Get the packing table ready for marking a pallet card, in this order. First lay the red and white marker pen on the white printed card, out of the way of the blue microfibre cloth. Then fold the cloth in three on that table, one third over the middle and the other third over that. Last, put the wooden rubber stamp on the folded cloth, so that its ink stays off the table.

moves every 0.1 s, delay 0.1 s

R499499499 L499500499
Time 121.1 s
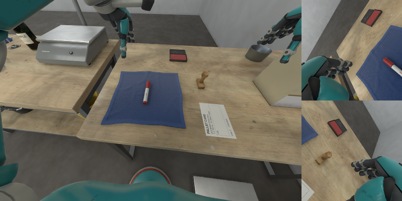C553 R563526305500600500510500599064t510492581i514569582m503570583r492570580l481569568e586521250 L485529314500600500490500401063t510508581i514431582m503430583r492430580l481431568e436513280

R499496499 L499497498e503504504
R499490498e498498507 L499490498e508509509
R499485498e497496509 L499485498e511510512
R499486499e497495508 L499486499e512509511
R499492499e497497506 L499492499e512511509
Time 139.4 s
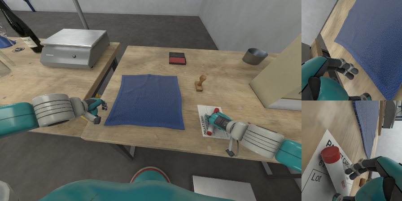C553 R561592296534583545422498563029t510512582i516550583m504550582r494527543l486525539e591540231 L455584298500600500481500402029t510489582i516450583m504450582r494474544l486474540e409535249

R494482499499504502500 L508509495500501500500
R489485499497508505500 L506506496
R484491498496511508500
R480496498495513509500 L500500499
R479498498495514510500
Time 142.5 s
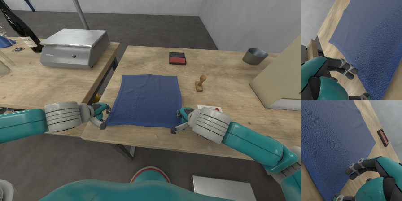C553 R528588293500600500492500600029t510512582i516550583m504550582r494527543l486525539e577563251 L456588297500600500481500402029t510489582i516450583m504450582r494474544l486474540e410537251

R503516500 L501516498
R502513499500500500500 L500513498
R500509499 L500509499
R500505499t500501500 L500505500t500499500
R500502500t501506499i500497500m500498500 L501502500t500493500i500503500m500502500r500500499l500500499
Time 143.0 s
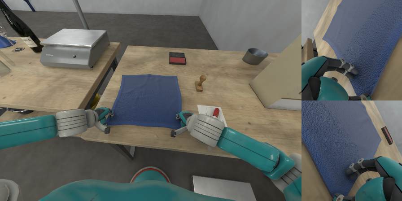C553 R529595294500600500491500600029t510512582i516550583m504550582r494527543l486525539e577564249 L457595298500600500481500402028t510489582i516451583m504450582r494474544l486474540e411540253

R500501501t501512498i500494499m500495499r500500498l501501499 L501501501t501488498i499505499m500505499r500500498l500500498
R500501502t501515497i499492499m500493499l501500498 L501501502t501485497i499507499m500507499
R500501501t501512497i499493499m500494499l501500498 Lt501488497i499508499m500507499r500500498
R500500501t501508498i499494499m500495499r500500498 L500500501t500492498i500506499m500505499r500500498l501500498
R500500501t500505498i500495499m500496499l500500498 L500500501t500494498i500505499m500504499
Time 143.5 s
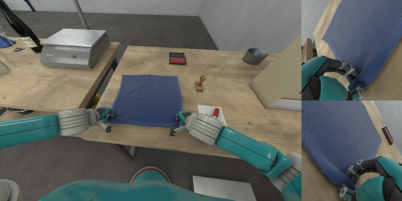C553 R528595295500600500491500600007t511526579i515543582m504543581r494526542l487526537e576564249 L457595298500600500481500402007t511474580i515458582m504457581r494474542l486474538e411541253

R501500501t500505498i500495499m500496499r500500498 L501500501i500505499m500504499r500500498
R501500501 L501500501t500495498l500500498
R500500501m499496500r500500498l500500499 L501500501t500494498i500504499m500504500r500500498
R500500502t500506498i499496499 L501500502t500493498i500504499
R500500502m500496499l500501499 L501500502
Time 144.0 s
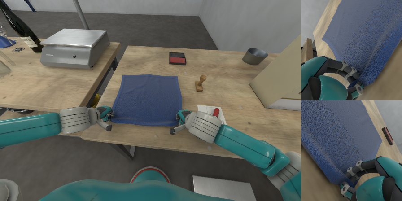C553 R528595296500600500491500600003t511527579i515540581m504540581r494526539l486526535e576564250 L457595300500600500481500402003t511474580i515461581m504460581r494474539l486474535e411541255

R500500502t500507498i500495499r499501499 L501500502t500492497i499504499m500504499r500499499l500499499
Li499505499
Lt500491497
Rt500508497m499496499r500501499l500501499 Lr500499499
L500500499m500504499
R501497498499499500500i499495499 L500497498499501500500t500490496i499505498
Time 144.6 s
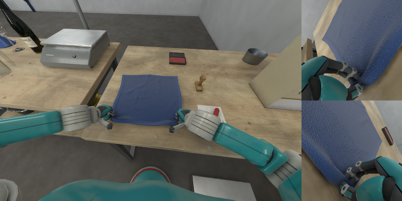C553 R528595297500600500491500600003t511527580i515539582m504539582r493528537l486527533e576564251 L457595301500600500481500402003t511474581i515461582m504461582r494473537l486473534e412541255

R501492497498497500500 L500492498498502500500i499506498m500505498r499499500
R500483495496496500500t500509497m500496498 L500483497496504501500
R500475493495495499500i499494498m500496499 L499475496495506502500
R500469492494495499500 L499469495495507502500
R500465492494495499500t500510496m500495498 L500465494495506502500
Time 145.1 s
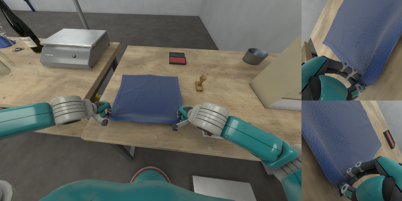C553 R528586295501600493484507598002t511527581i515539582m504539582r493528537l486527533e577560254 L457586299497600493473492404002t512474581i515462582m504462581r493472537l486473534e410537253

R500462492495496499500 L501462494495506501500
R500460492496497499500i500493498m500495498 L500460495495506501500
R500461492496498500500 L500461495496506501500
R499464492496498500500e499477516 L500464494496505501500
R500473494497498499500m500495498e501478512 L501473495497504501500
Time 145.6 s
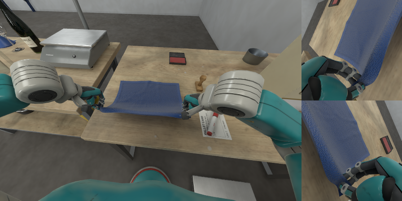C553 R528566291503599485479516596002t512527581i516539583m504538582r493528537l486527533e577550262 L456566297494599485463484408002t512474581i515462582m504462581r493472537l486473534e410532252

R500482495e501484507 L501482497
R500491497t500511496 L501491498
hold
hold
R501500499i498493497m499494497
Rt500512495i498492497
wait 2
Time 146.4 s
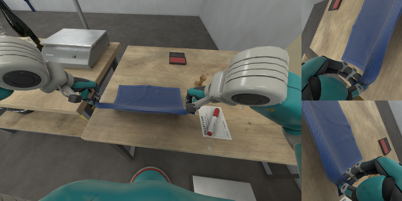C553 R528561290504599484478517596002t512527581i515539583m504538582r493528537l486527533e577545264 L457561296493599484462483409002t512474581i515462582m504462581r493472537l486473534e410531253

hold
R501506499e503499497 L500506497
R501514499500499500500e506500494 L500514496
R501526498e506507490 L500525495500498500500
R501535500501499501500 L501535496501497500500
R502538506502501501500 L501538502502496500500
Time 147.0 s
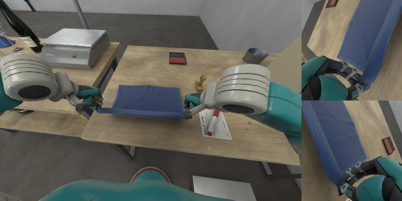C553 R528571290504599484477517596002t512527581i515539583m504538582r493528537l486527533e579548260 L457571295494599485464483408002t512474581i515462582m504462581r493472537l486473534e410533251

R502536514503503501500 L501535510503495499500
R502532522504505501500 L502531520504493498500
R502528526505507501500 L502528526505492498500
R502525523506507501500 L502525523505492499500
R502522517505507501500 L501522516505493499500
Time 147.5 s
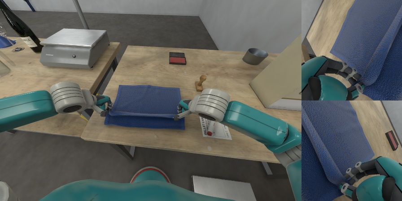C553 R529588301501600491486509599002t511527581i515539583m504538582r493528537l486527533e577556258 L457588305498600491475490404002t511474581i515462582m504462581r493472537l486473534e413540257

R502516509504505500500 L501516509504495499500
R501510504502503500500t500511495i499492497 L501510504503497500500
R500505501t500506497i499496498m500498498r500500501l500500501 L501505501t500495498i500502499m500501500r500500501l500500501
Rt499495500i500503500m501504500r500499504l500499502 Lt499504500i500496500m500495501r501502502l500501502
Rt499488501i500508500m501508500l501499505 Lt499511501i500492500m500492501r500501504l500501504
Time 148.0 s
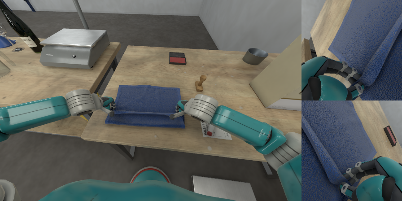C553 R529593305500600494491506599006t511525581i515541583m504541582r493527539l486527535e575558258 L457593309498600495480495402007t511476581i515459582m504459582r494473539l486474535e414543259

Rt499487501i500508500m500508501r500499505l500499503 Lt498512502i500491501m500492501r500501503
Rt499488501 Lt499509501i500495500r500500502
Rt499491500i500502500l500500501 Lt500504500i500498500m500498500r500500501l501500502
Rt500496500r500500501 Lt500501500r500500501l500500501
Rt500501500l500500501 Lr500500501l500500501
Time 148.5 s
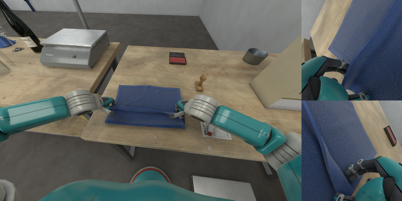C553 R529593305500600494491506599025t510513582i515548583m504547583r494527543l486526539e575558258 L457593309498600495480495402024t510486582i515453582m504452583r493473542l486474539e414543259

Rt500503500l500500501 Lr500500501
Lr500500501
Lr500500501
hold
R501499499 L500499499
R501498502 L500498502
R501497507 L501496507
R501494515501500500500 L502494515
R502490521 L502491522
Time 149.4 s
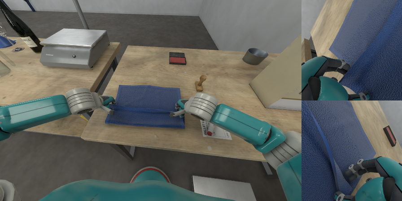C553 R529592307500600494491506599024t510514582i515548583m504547583r494527544l486526539e574558260 L457592311498600495480494402024t510486582i515453582m504452583r493473543l486474539e415543261

R502486527 L502486527
R503484531500501500500 L502484531500499500500
R503486536501504500500 L502486536501497499500
R504490539503506500500 L502490540502494499500
R504495541504507500500 L502495542503492500500e525502526
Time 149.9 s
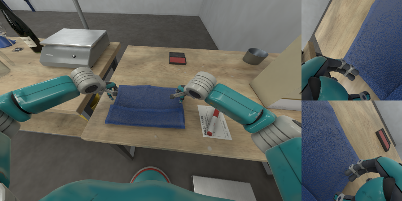C553 R530586324500600495495505600024t510514582i515548583m504547583r494527544l486526539e567553269 L458586328499600495483495402024t510486582i515453582m504452583r493473543l486474539e422544271

R504499540504508500500 L503499540504492500500e528502526
R504500531503507500500 L502500531503493500500
R503500519502505500500 L501500519502495499500
R502500507 L501499508
hold
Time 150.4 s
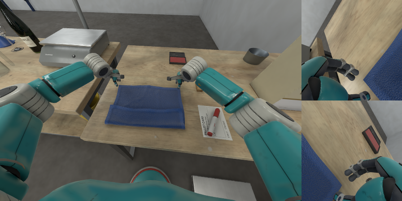C553 R532585340500600500506500600024t510514582i515548583m504547583r494527544l486526539e558551275 L459586345501600499495499400024t510486582i515453582m504452583r493473543l486474539e432545279

R501499498
hold
R501500499 L501500498
R502503499 L501503499501500501500
R502507499 L502508501
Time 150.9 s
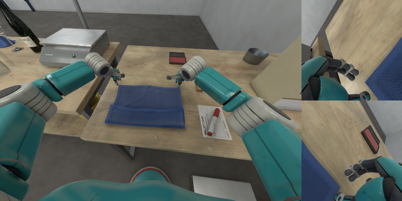C553 R532586341500600500506500600024t510514582i515548583m504547583r494527544l486526539e557551275 L459586345501600499495500400024t510486582i515453582m504452583r493473543l486474539e432545279

R503513500501501500500 L503513502501501501500
R504517501 L503516501
R503516500 L502515500
R502513498 L502513499
R501509497 L501509498
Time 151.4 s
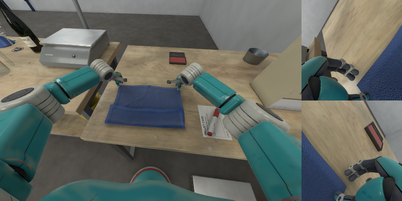C553 R533594342500600501507499600024t510514582i515548583m504547583r494527544l486526539e556554274 L460594346499600500494500400024t510486582i515453582m504452583r493473543l486474539e435549280

R500505498 L501505498
R500502498
hold
Rt501499501
Rt501500501i500499500m500499500 Lt501499500i500501500m500501500
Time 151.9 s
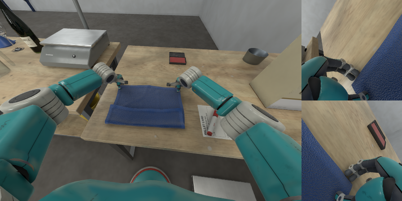C553 R533595342500600501507499600023t510515582i515548583m504548583r494527544l486526539e555554275 L460595347499600501494500400023t509486582i515453582m504452583r493473543l486474539e436549281

Rt501505500i500497500m500497499 Lt501493499i500502500m500503499
Rt501511498i500494499m500494498r500500498l500500499 L500501498t501488497i500505499m500505498r500500498l501500498
Rt502515495i499492498m500492497 Lt502484496i500506499m499507498
Rt501513496m500493498r500500498l501500498 Li500506499
Ri500496499r500500498 Lm500504499r500500498l500500498
R500499496500500499500i500497500m500497500l501500498 L500499497t500495498i499504499m500504499
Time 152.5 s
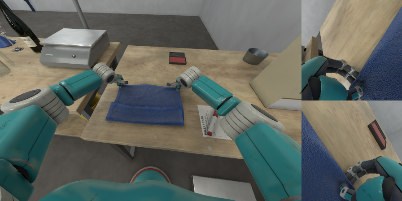C553 R533595342500600501507499600004t511526579i515540581m504540581r494527541l486526537e555554275 L460595347499600500494500400004t511473579i515459582m504459581r493473541l486474537e436549280

Rt501505499i500497500m500496500r500500498 L500499496t500495498r500500498
R501499496t501506498i499496499m500496499l500500498 L500499496t500495498m500504499r500500498l500500498
R501499496t501507498i499495499m500495499r500500498 L501499496t501494498i500504499
R500499496 L501499496m500504499
Rm500495498 Lr500499499l500499499
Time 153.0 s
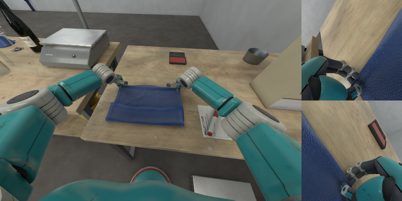C553 R533595341501600501507499600003t511527580i515539582m504538582r494526539l486526535e556554274 L460595346499600501494501400002t511472579i515460582m504460581r494473538l486474535e435549280

Rt501508497i500494498m500495498r500501499l500501499 Li499504499
R501500497m500494498 L500500497t500493498i499505499m500505499
Lr500499499
R500499497t501509497 Lm500505498
Rr500501499 Lt501492497i500506498m499506497
Rm499494497
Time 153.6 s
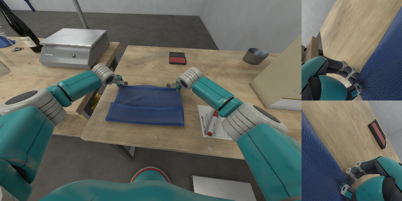C553 R533595341501600501507499600002t511527581i516538582m505538582r494528537l486527534e556555274 L460595345499600501494501400001t511472580i516460582m504461582r494472537l486473534e435549279

Rt500510496i499494498 L501499497i499506498m500506498
R500497496 L501497496
R500493493 L500493494
R500487489 L500487489
R500482485 L500481485
R500479482 L499479482
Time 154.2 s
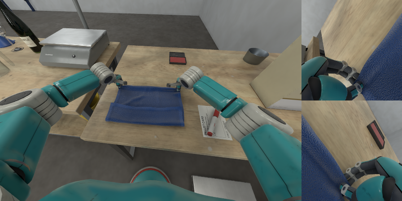C553 R533591338501600501507499600002t511527581i516538582m505538582r494528537l486527534e560554272 L460592342499600501494501400001t511472580i515460582m505461582r494472537l486473534e430547277

R499479481 L499479481
R499483484 L500483484
R500489489 L500489489
R500495494 L501494494
hold
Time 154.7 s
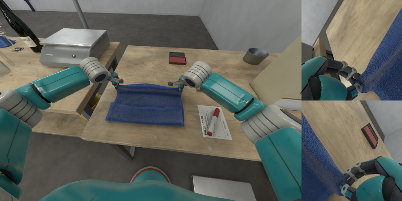C553 R532583331501600501507499600002t511527581i516538582m505538582r494528537l486527534e565552270 L459584336499600501494501400001t511472580i515460582m505461582r494472537l486473534e425545274

L501499499
hold
hold
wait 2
R501494496e499501500 L500494496
R501488492500500501500e502499499 L499488493
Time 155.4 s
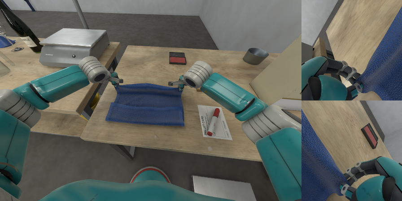C553 R532583331501600501507499600002t511527581i516538582m505538582r494528537l486527534e565552270 L459583336499600500494500400001t511472580i515460582m505461582r494472537l486473534e425544274

R500481485e506496498 L498481486
R500477478 L498477478499501500500
R499481470499500500500 L498481470
R499489464 L498489465500500500500
R498499462 L498499462
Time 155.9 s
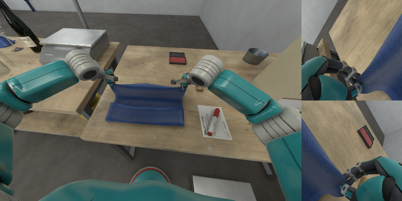C553 R532574321500600500507500600002t511527581i516538582m505538582r494528537l486527534e571550266 L458574326500600500493500400001t511472580i515460582m505461582r494472537l486473534e418540267

R498508462 L498508462
R498516465 L497516465
R498520469 L498520469
R499522475 L499522475
R499522481 L499522481
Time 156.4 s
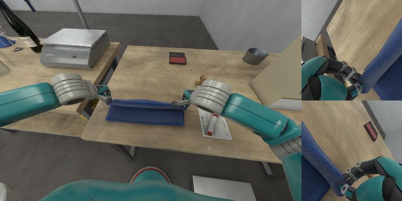C553 R531581303500600500507500600002t511527581i516538582m505538582r494528537l486527534e577555259 L457581308500600500493500400001t511472580i515460582m505461582r494472537l486473534e412540257

R499521487 L499521487
R500519491 L500519491
R500514494 L500515494
R500509496 L500510495
R500505498t500505498i499497499m499497498r500500501l500500501 Lt500496498i500503499m499502498r500500501l500500501
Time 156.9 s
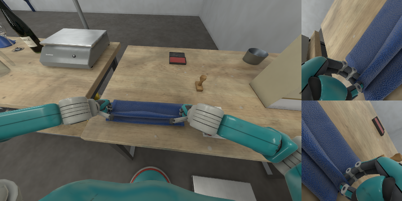C553 R530590298500600500507500600002t511527581i516538582m505538582r494528537l486527534e577558255 L457591303500600500493500400001t511472580i515460582m505461582r494472537l486473534e412542256

Rt499496501i500504500m500504500r500499503l500499502 Lt499505501i500497500m499496500r500501502l500501502
Rt499489501i500508500m500508500r500499505l500499503 Lt499512502i500493501m500493501r500501505l500501504
Rt499488501i500508500m500508500r500499503 Lt499513502i500493501m500493501r500501503l500501503
Rr500500504l500500503 Lt499511501
Ri500502500 Lt500504500i500499500r500500503l501500502
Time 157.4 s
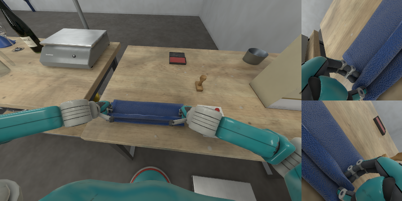C553 R530591298500600499507501600020t510517582i516546582m504546582r494527541l486526537e577558255 L456591303500600500493500400019t510483582i515454583m504454583r494473541l485474537e412542256

Rt500499500l500500502
Lt500499500r500500502
Rt500501500
Rt501507499i500498500m500497499r500500499
Rt501512497i499495499m500495498r499500498l500500498
Rt501513497i499494499m500494499l501500498
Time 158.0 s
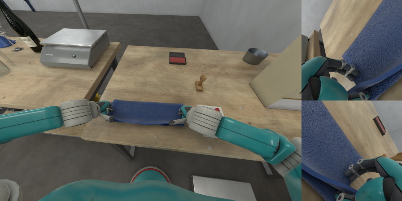C553 R530591298500600500507501600018t510518581i516546582m504545582r494527543l486526539e577558255 L457591303500600500493500400022t510485582i515454583m504453583r494473544l486474539e412542256

Ri499495499r500500498
Rt499490503i501504501m500504502r500500501l500500501
hold
Rm500505501
Rr500500501
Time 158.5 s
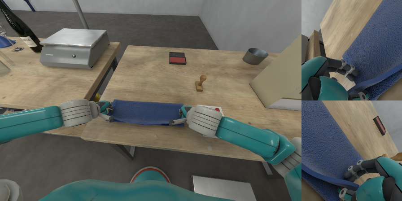C553 R530591298500600499507501600020t510516582i516546582m504546583r493527543l486526539e577558255 L457591303500600500493500400022t510485582i515454583m504453583r494473544l486474539e412542256

R501499496 L501500497
R500499492 L500499495
R499496486 L500499490
R499493481 L499498485
R502487486t500488500i500512500m500511500 L499495483
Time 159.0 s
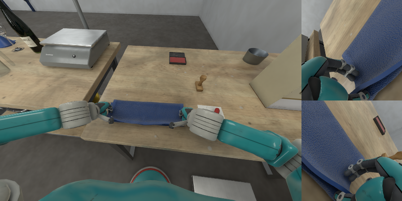C553 R530590294500600500507500600022t510515582i516547583m504547583r493527543l486526539e578558253 L456591300500600500493500400022t510485582i515454583m504453583r494473544l486474539e411541254

R505480497 L499492485t500501500i500499500m500499500
R511477514m500509500 L500487491t500513500i500487500m500487500
R517479530500501500500 L500482497t500523499i500477499m500477500
R522481539 L498481503
R524481543501502500500 L496482507
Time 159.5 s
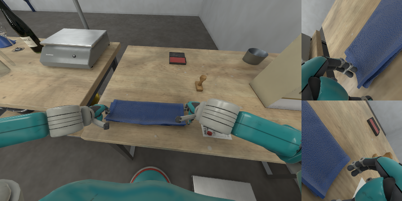C553 R535581301500600499507501600045t510503582i516558583m504558583r493527543l486526539e580551256 L456585296500600500493500400055t510501583i515436583m504436584r494473544l486474539e410537251

R525481545 L496482510t500503499
R524482545501501500500 L495483513
R525485545 L495484514
R526488545500501500500 L495484514
R527493543 L495484513
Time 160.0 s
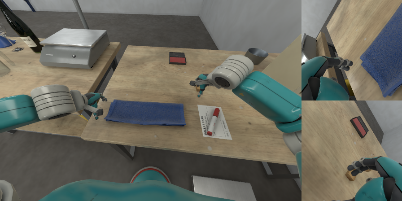C553 R550571328500600500510500600046t510503582i516558583m504558583r493527543l486526539e576546264 L453575303500600500493500400063t510508581i515431582m504430583r494473544l486474539e410535251

R527498541 L495485512
R523501533 L496487510
R517501523 L497491507
R510501512 L498495503
R504500503
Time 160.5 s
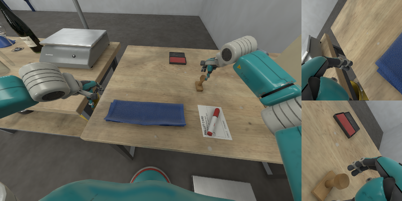C553 R560571343500600500510500600046t510503582i516558583m504558583r493527543l486526539e568542272 L451570308500600500493500400063t510508581i515431582m504430583r494473544l486474539e410534252

hold
L501499498
hold
hold
R502502500
R504505503
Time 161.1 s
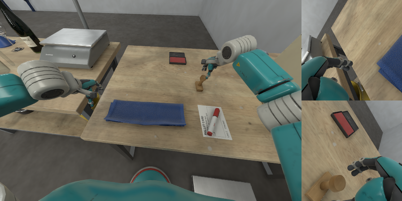C553 R560572344500600500510500600046t510503582i516558583m504558583r493527543l486526539e567542273 L451570308500600500493500400063t510508581i515431582m504430583r494473544l486474539e410534253

R505509505
R505513505501501500500
R503517502
R501518499
R500518498
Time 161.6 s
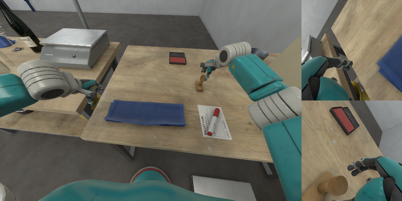C553 R562578347500600500511500599046t510503582i516558583m504558583r493527543l486526539e563544275 L451570308500600500493500400063t510508581i515431582m504430583r494473544l486474539e410534253

R500516498
R500512497
R500507497
R500503497
R500501497
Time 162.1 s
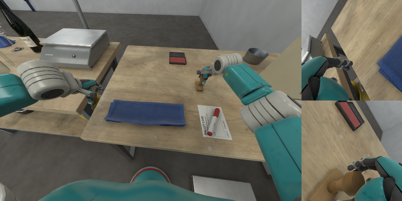C553 R562585347500600501511499599046t510503582i516558583m504558583r493527543l486526539e562546275 L451570308500600500493500400063t510508581i515431582m504430583r494473544l486474539e410534253

hold
Rt500503500i500494500m500495500
hold
Ri500494500m500495500
Rt500503500i500495500m500495500
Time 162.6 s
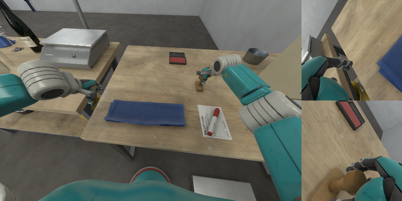C553 R562585347500600501511499599038t510505582i516553583m504554583r493527543l486526539e562546275 L451570308500600500493500400063t510508581i515431582m504430583r494473544l486474539e410534253

Rt500503500i500495500m500495500
Rt500503500i500495500m500495500
Rt500503500i500495500m500495500
Rt500504500i500495500m500495500
Rt500505500i500495500m500495500
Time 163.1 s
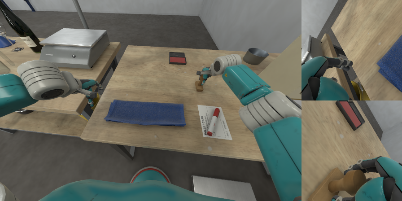C553 R562585347500600501511499599024t510511582i516544583m504545583r493527543l486526539e562546275 L451570308500600500493500400063t510508581i515431582m504430583r494473544l486474539e410534253

Rt500506500i500495500m500495500
Rt500506500i500495500m500495500
Rt500506500i500495500m500495500
Rt500506500i500497500m500494500
Rt500504499i499498499m500498499
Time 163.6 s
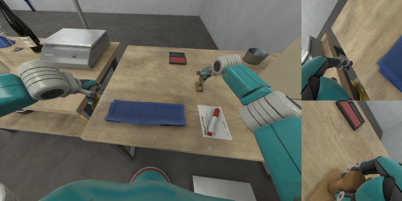C553 R562585347500600501511499599014t510516583i517540583m504540584r493527543l486526539e562546275 L451570308500600500493500400063t510508581i515431582m504430583r494473544l486474539e410534253

Rt501511497i498494498m500496497r500500499
Rt501518494i498491496m499493495r500500498l500500498
Rt502518493i498490496m499491495l501500498
R500496497i498490496r500500498
R500492497t502516494r500500498l501500498
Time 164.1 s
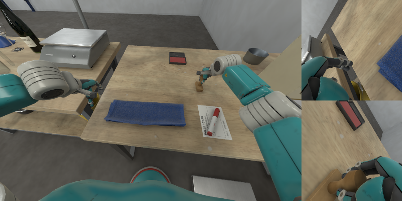C553 R562585347500600501511499599010t510519582i516539583m503539582r493527541l486526537e562546275 L451570308500600500493500400063t510508581i515431582m504430583r494473544l486474539e410534253

R498487495
R496482493i498489496m501494498r500500498
R495479492
R493479490t501515495r500500498l500500499
R493483490
